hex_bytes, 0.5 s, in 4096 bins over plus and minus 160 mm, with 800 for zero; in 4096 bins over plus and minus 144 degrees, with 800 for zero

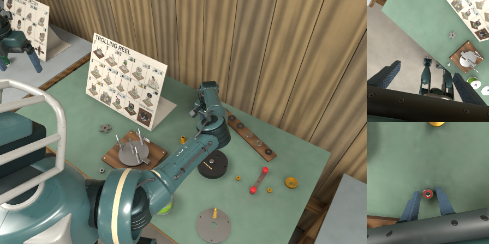R 74 974 801, 0 100 -1, -81 1 58, 34. L -536 575 724, 0 100 -1, 99 0 -11, 110. Base. Camera 990, -2 77 64, 100 3 0

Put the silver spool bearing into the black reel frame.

8058047AA80080080BE74800800800800800800000800800800
